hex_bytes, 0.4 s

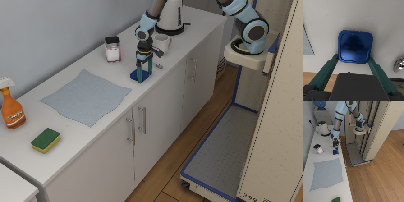R -24 920 1310, 0 100 0, 55 0 83, 77. Camera 934, 1 63 77, 100 -1 0

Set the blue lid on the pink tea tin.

83380C77E7FC7FA7FD103
